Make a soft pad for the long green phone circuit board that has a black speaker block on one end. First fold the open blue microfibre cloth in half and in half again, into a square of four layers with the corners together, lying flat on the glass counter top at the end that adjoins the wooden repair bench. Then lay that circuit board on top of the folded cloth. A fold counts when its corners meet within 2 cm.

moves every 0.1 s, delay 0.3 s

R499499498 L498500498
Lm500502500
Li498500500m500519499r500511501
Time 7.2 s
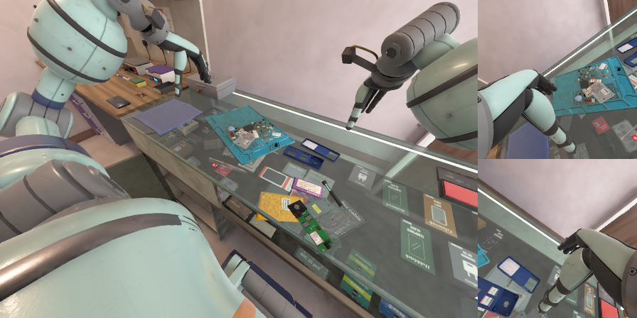C547 R581560349500600501560499580096t515488623i521606624m504606625r487607622e599546260 L467547370500600500440501420096t515512623i521394624m504394625r487393622e390548321

Li496500500m500544485r500542494
Li495500500m501556462r502564467
Lm502543456r503552448
Li498500500m502519468r503525455
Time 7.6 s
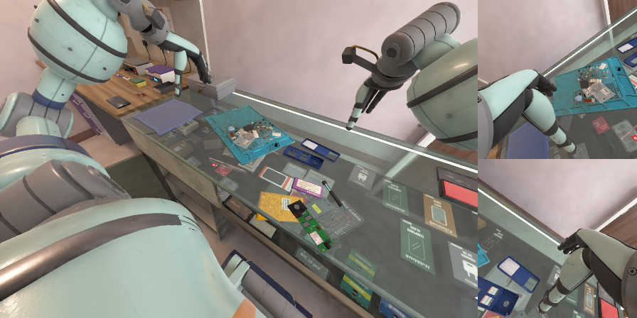C547 R581560349500600501560499580096t515488623i521606624m504606625r487607622e599546260 L467547370500600500440501420092t515512623i519394624m504415623r487408622e390547321

Lr501503475
Lm501501494r500500492
Lm500500495r500500496
Rm500498500
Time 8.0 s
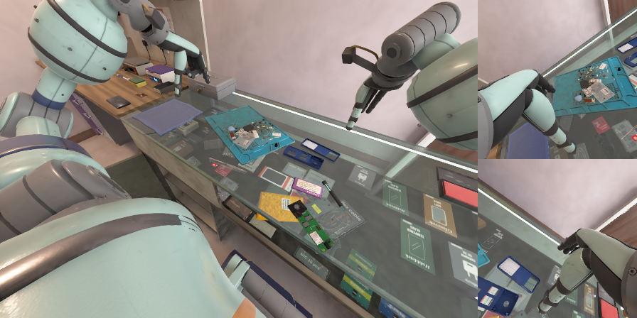C547 R581560349500600501560499580096t515488623i521606624m504606625r487607622e599545260 L467547370500600500440501420071t515512623i516395624m506456579r490460570e390547321

Ri498500500m500481499r500489501
Ri496500500m500456485r500458494
Ri495500500m502444462r502436467
Rm502457456r503448447
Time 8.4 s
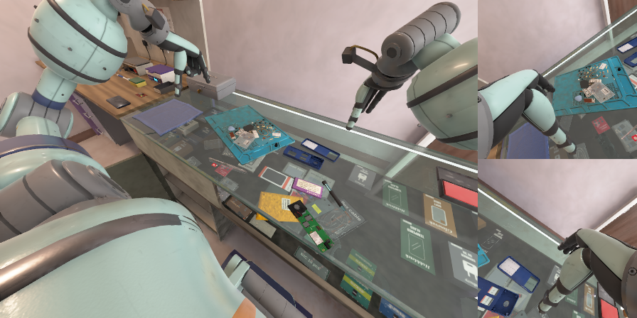C547 R581560349500600501560499580096t515488623i521606624m504602625r487605622e599545260 L467547370500600500440501420072t515512623i516395624m506456575r490460567e390547321

Ri498500500m502481468r502476456
Rm501495486r501496478
Rm500499494r500499493
Ri499500500m500500495r500500495
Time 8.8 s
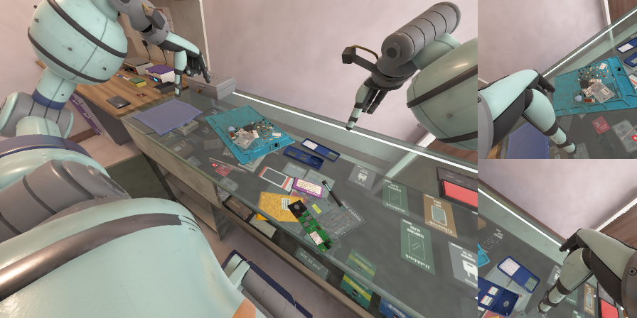C547 R581560349500600501560499580071t515488623i516604624m506544582r490540575e599545260 L467547370500600500440500420072t515512623i516395624m506456574r490460566e390547321

R493500496501500501500t500503501i499496501e499502500 L493503501t500496501i500503501
R482501492503499504500t500507501i500493501e503501497 L486510507500501500500t500493502i500507502
R469502487505498507500t500510501i500490501e507499494 L478518514t500490501i500510501
R459504483506497509500t500511500i500490500e507502494 L471524519500502500500t500490502i500506502m500500499r500500499
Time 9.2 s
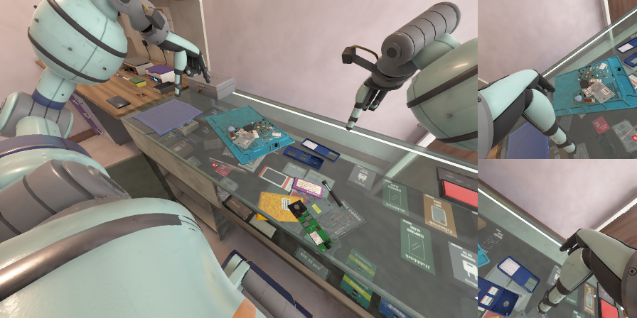C547 R580561349500600502561499580071t515488623i515604624m506544575r490540567e600546259 L466548371500600500440501420071t515512623i516395624m506456574r490460566e390549321

R453504481506497511500t500510500i500490500e502512497 L467527522t500479502i500516503m500500497r500500497
R451504480506497512500t500510500i500490500e498521499 L466529524t499501499i499501499m500501500r499500500
R451504480507496512500t500511500i500489500e498519499 L466529524501502501500t500501500i500501500m500500501
R451505480507496512500t500512500i500489500e500512498 L466529524t500491500i500510500m500500499r500500499
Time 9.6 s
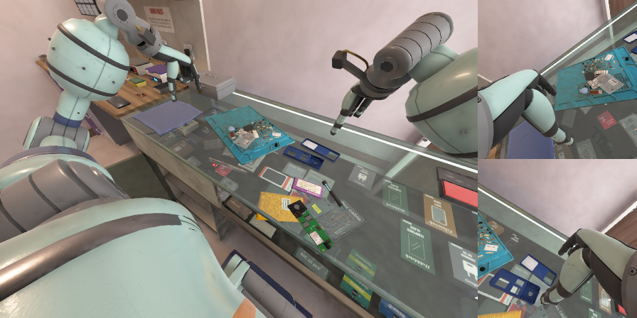C547 R563562343487599510557500582051t515501624i515591625m506544574r490540567e603547257 L455557379501600500439500421052t515498626i516405627m506456573r490460565e392564319

R451505480507497512500t500512500i500489500e498513499 L466528524500502500500t500504499i500494499m500500501r501500500
R451505480507497512500t500511500i500489500e494519501 L465528524t500503499i500497499
R452506481506497511500t500509500i500495500 L466528523501501500500t501491500i501508500m500500499r500500499
R453505482506497511500t500501500i500496500 L468528522501501501500t500505499i500496499m500499500r500500501
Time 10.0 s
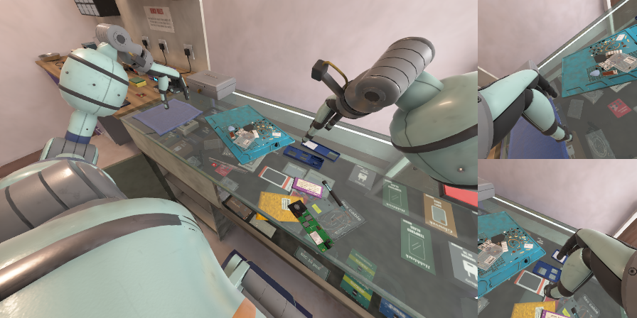C547 R542564335469593519553500585031t515514624i515578625m506544574r490540567e602553256 L440570391501600500437500422041t515492626i515414628m506457573r490460565e393573315

R461504484506497509500t500502500i500498500 L474522518500501501500t500499500i500499500
R472503488504498506500t500502499i500496499r500500499 L481516513500501500500t499510499i499491498m500500501
R484501493502499504500t501516496i502484496m500500498r500500497 L489508507t500506499
R493500496t500502500i500499500m501500500r501500500 Lt500505499
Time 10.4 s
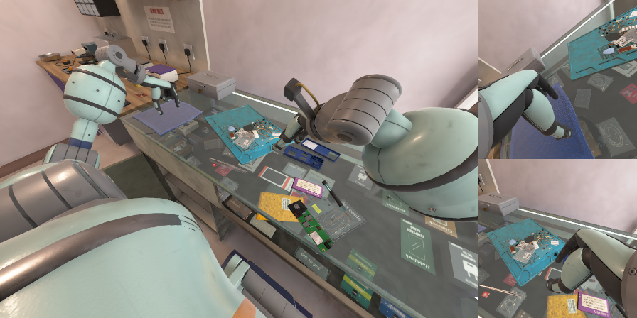C547 R522566328454585526549500587022t515520624i515572625m506543574r490540567e597562258 L427582401500600500436500424049t515496625i515408627m506456573r490460566e393574314

Rt500508499i500493499m500500499r500500499
Rt499493502i498508502m500500501r500500501 Li500499500
Ri499505501
Rr500500501
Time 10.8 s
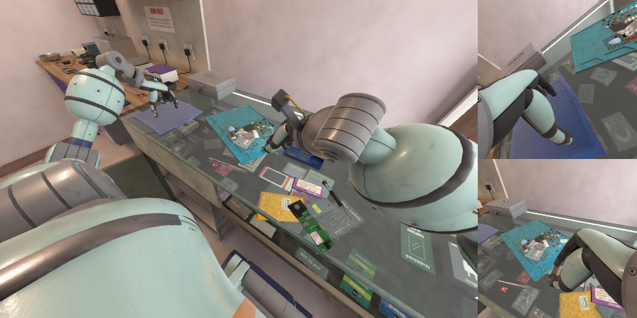C547 R518567327451583527549500587011t515528623i516565624m507543573r490540565e595564259 L424584403500600500435500424056t515502624i515405625m506456574r490460566e393574314

hold
R498499498 L499499496
hold
hold
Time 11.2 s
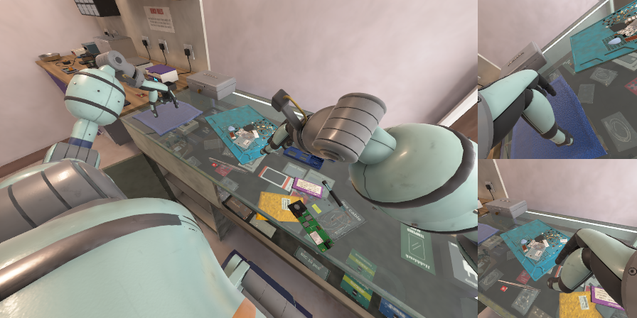C547 R518567327451583527549500587018t515524624i515570625m506543574r490540566e595564259 L424584403500600500435500424056t515502624i515405626m506456574r490460566e393574314

hold
L507508504t500502500i500498500
L514517509t500503500i500497500
L516523511
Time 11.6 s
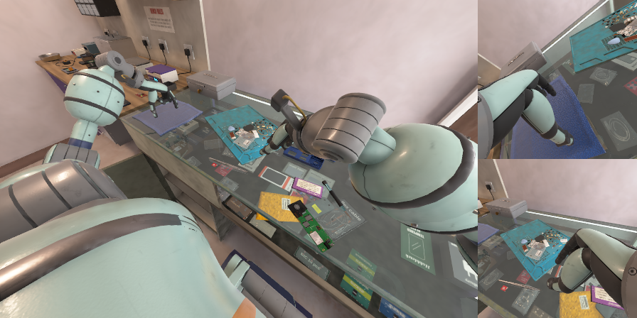C547 R518567326451583527549500587018t515523624i515570625m506543574r490540566e595564259 L424584403500600500435500424056t515502624i515405626m506456574r490460566e393575314

L515525510
R499499499 L510522506
L504517501
L500509498
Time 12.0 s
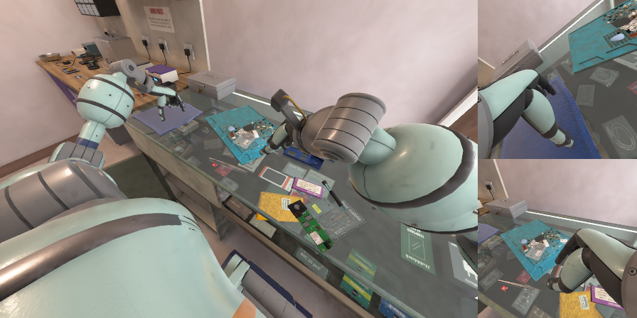C547 R518567326451583527549500587018t515523624i515570625m506543574r490540566e595564259 L430594408500600500435500424061t515505624i515401625m506456574r490460566e395576316

hold
hold
hold
L500501498t500502500i500498500
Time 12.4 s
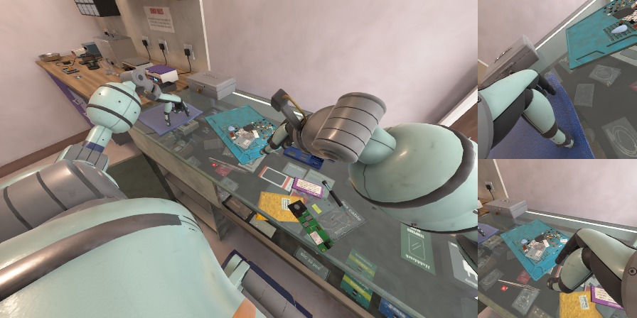C547 R518567326451583527549500587018t515523624i515570625m506543574r490540566e595564259 L431598409500600500435500424061t515505624i515401625m506456574r490460566e396577316

L500503498
L499505498
L499505497
L499505497
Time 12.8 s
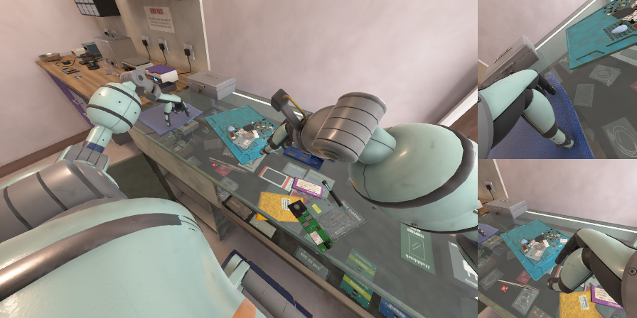C547 R518567326451583527549500587018t515523624i515570625m506543574r490540566e595564259 L431599409500600500435500424063t515506624i515399625m506456574r490460566e396578315

L499499498
Lt501500500i501501500
hold
hold
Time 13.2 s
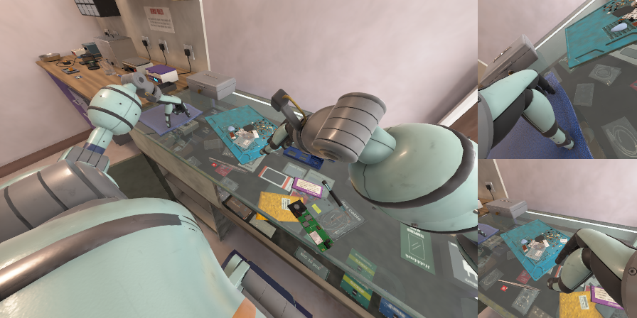C547 R518567327451583527549500587018t515523624i515570625m506543574r490540566e595564259 L431599409500600500435500424064t514507624i514399625m506456574r490460566e396578316

hold
hold
L503500494t500502500i500498500
L509501485
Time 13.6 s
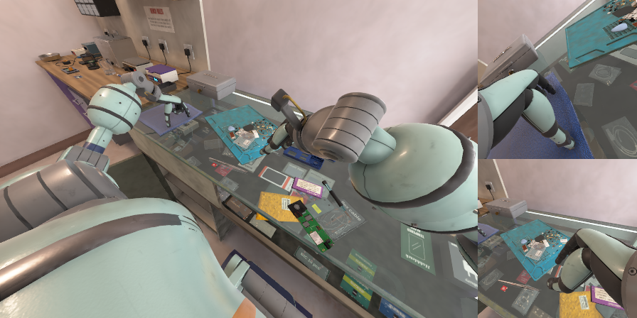C547 R518567326451583527549500587018t515523624i515570625m506543574r490540566e595564259 L431599409500600500435500424063t515507624i515400625m506456574r490460566e396578315

L515501477500499500500t500502500i500498500
L518500473
L519501472499499500500t501502499
L520501471i500498499
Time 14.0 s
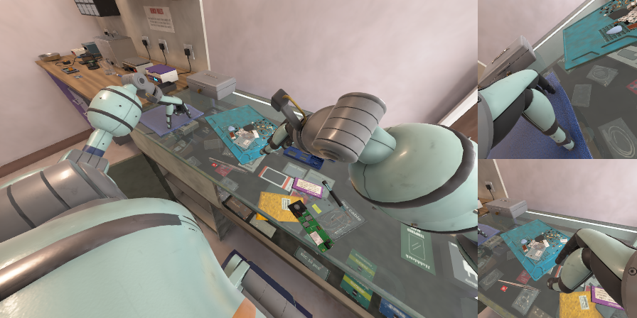C547 R518567326451583527549500587018t515523624i515570625m506543574r490540566e595564259 L435600403500600500436500423065t514508624i515398625m506456574r490460566e395581312

L520501471
L521501472500499500500
L521501473i500497499
L522501473499499500500i500496499
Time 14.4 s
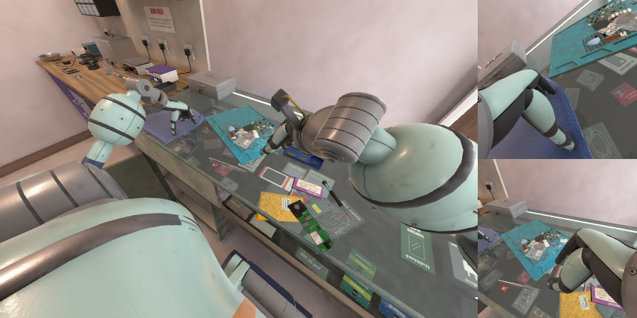C547 R518567326451583527549500587018t515523624i515570625m506543574r490540566e595564259 L443600392500600500437500423066t515509624i515400625m506456574r490460566e395587306

L523501474t501500500i500495499
L523501475499499500500t501499500
L523500475t501498500
L524500475499499499500t501497500
